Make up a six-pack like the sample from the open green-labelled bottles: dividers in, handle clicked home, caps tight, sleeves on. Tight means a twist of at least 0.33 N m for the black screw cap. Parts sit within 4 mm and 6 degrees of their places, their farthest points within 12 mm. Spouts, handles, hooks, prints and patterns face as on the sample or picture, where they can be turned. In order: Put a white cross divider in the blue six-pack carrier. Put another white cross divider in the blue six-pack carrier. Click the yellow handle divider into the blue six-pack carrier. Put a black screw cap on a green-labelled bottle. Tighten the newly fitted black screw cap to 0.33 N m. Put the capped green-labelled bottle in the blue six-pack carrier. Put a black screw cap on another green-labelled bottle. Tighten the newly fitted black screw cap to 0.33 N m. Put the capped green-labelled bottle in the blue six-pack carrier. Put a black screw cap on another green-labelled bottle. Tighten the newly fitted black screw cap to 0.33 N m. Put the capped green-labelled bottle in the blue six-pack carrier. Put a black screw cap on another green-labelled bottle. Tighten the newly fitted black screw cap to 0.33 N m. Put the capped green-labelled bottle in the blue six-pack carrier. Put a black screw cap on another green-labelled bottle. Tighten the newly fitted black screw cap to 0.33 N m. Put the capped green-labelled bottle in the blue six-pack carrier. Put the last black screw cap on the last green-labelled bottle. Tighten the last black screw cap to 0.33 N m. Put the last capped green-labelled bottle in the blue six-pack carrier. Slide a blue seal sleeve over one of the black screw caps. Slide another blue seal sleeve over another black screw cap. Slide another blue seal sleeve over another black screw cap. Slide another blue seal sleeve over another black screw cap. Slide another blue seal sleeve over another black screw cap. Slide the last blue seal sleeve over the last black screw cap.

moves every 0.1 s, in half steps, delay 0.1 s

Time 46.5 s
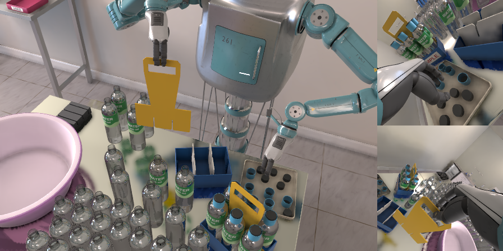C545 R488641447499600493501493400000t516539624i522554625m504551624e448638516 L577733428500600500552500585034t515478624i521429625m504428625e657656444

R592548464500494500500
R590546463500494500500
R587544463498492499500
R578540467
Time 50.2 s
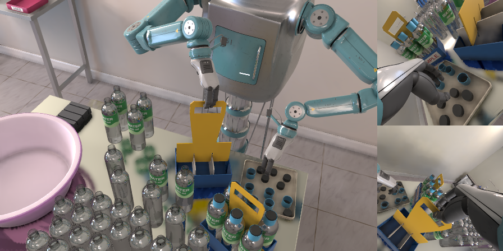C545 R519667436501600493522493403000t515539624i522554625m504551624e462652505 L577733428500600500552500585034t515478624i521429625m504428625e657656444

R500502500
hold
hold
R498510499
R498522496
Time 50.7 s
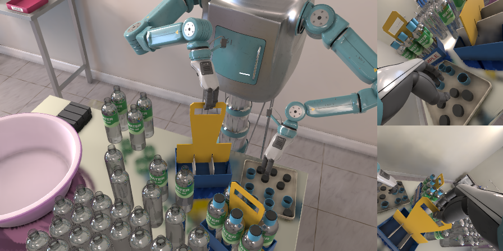C545 R519668436501600493522493403000t515539624i522554625m504551624e462652505 L577733428500600500552500585034t515478624i521429625m504428625e657656444

R497536493
R497542493
R496546495
R498544496
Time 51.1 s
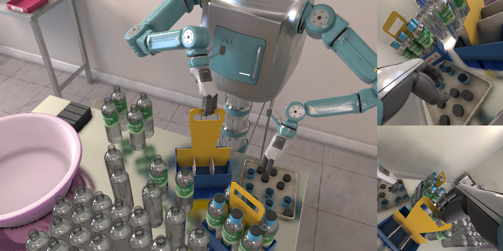C545 R519675435501600493522493403000t515539624i522554625m504551625e462657507 L577733428500600500552500585034t515478624i521429625m504428625e657656444

R499534497
R500524500
R500516500
R500514500
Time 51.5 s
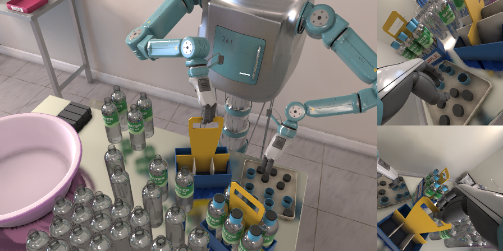C545 R518682434501600493522493403000t515539624i522554625m504551625e462660509 L577733428500600500552500585034t515478624i521429625m504428625e657656444

hold
hold
Rt499514495i499493498m501493497
Rt501527487i498484493m501489494
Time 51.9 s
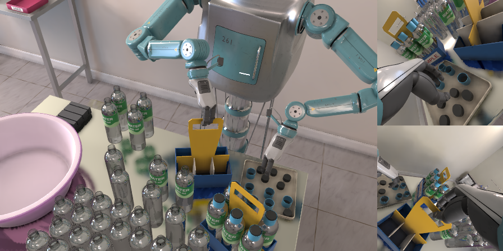C545 R518683434501600492522492403000t515539624i521554625m504551625e462661509 L577733428500600500552500585034t515478624i521429625m504428625e657656444

R500506500t504540476i498475487m501484491
R500510500t505540475i499474486m500484490
R500512500
R500516500
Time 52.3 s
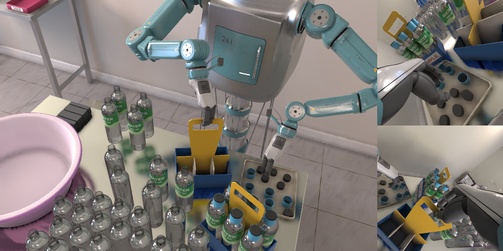C545 R518684434501600492522492403000t515541624i520553625m504551624e462661509 L577733428500600500552500585034t515478624i521429625m504428625e657656444

R500516500t504539476i499474485
R500518500
R500518500503500499500
hold
hold
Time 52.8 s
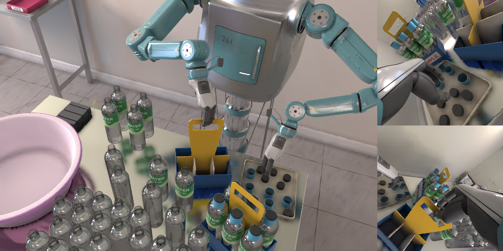C545 R518684434501600492522492403000t515541623i520553625m504551624e462661509 L577733428500600500552500585034t515478624i521429625m504428625e657656444

R500510500
R500502500t503531484i499480490m501488493
R500500500t500511496i500493497m500496498
Rt500499500i500501500m501500500
Rm501501500
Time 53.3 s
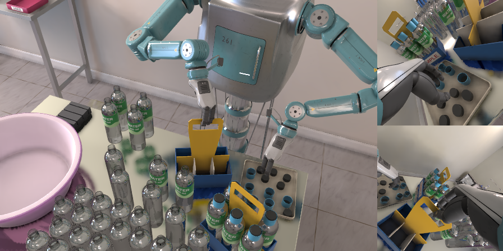C545 R518683434501600493522493403000t515540624i521553625m503551624e462661509 L577733428500600500552500585034t515478624i521429625m504428625e657656444

Rt500499500i500502500m500502500
Rt500499500i500502500m500502500
Rt500495500i500506500m500508500
Rt500494500i500506500
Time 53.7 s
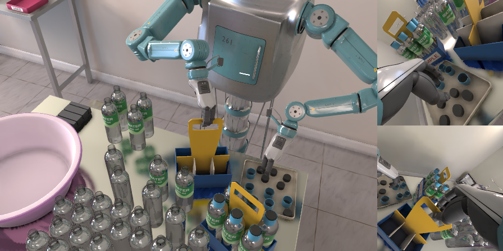C545 R518684434501600493522493403005t515537624i521557625m504555625e462661509 L577733428500600500552500585034t515478624i521429625m504428625e657656444

Ri500504500
Rt500498500
Rm500501500
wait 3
R500488500 L500510500
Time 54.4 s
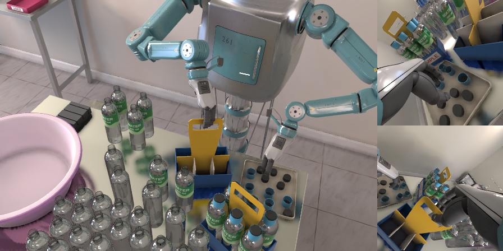C545 R518684434501600493522493403014t515532624i521561625m504561625e462661509 L577733428500600500552500585034t515478624i521429625m504428625e657656444

R497474505t500496500i501504500m500504500 L500520500
R483462515498506496500t500491500i501510500m500510500 L500532500
R464458527496512491500t500486500i500514500m500514500 L500538500
R440458542494520484500t500483500i500516500m500517500e448496552 L500538500
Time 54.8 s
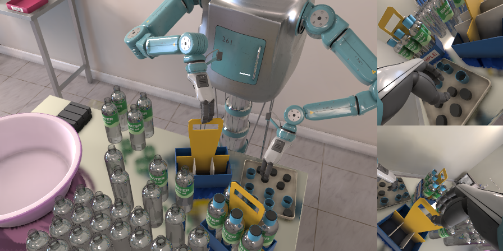C545 R515676437504600491518491402031t515524624i521570625m504570625e459659511 L577739427500600500552500585034t515478624i521429625m504428625e656659444

R424464556491526480500t500482500i500517500m500517500 L500534500
R414470561491530477500t500483500i500517500m500517500 L500530500
R419476557491528480500 L499528502
R449486536496518488500t500494500e483524556 L500518500
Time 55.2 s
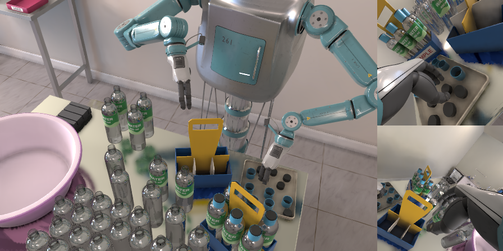C545 R498670449516597482496483402072t515504624i521591625m504591625e447661529 L577746428500600500552500585034t515478624i521429625m504428625e654663445

Re516540512
R501500498e533548490
R500502500500500500500e535548489 Lt500499500i500501500m500501500
R468500520497510493500e512540526 L500506500t500496500i500504500m500505500
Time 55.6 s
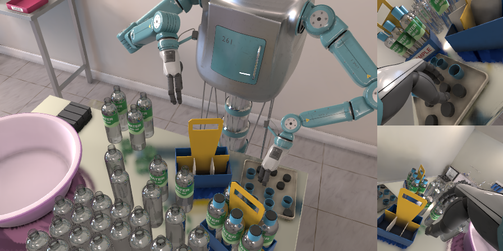C545 R496669450518597481493482402076t515501624i521592625m504592625e452669530 L577747427500600500552500585034t515478624i521429625m504429625e654663445

R434500544494522484500 L499512502
R412506556490528479500 L499512502t500496500i500504500m500505500
R407516557491530477500 Lt500497500i500504500m500505500
R405524556491530477500 Lt500497500i500504500m500505500
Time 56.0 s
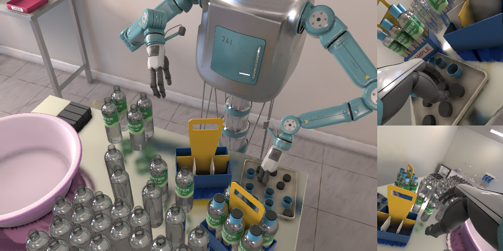C545 R480670460527592471472479406076t515501624i521592625m504592625e448675550 L577749428500600500552500585024t515473624i521434625m504434625e654664445

R406532554491530477500 Lt500502500i500504500m500499500
R406536554490530479500 Lt500499500i500501500m500501500
R408538555490530479500e523500617 Lt501489498i499505499m500504499
R412540556492530479500e534504602 Lt502482495i499508497m501506498
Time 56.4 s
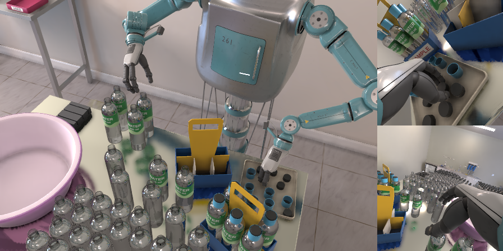C545 R461677471533584458450478417076t515501624i521592625m504592625e450675577 L577749428500600500552500585022t515473624i521436625m504436626e654664445

R417546559492530479500e545508590 Lt501484496
R426550560491530477500e553516581 Lt501485496i500510497m501507498
R434556562491530477500e562524570
R443560568492530479500
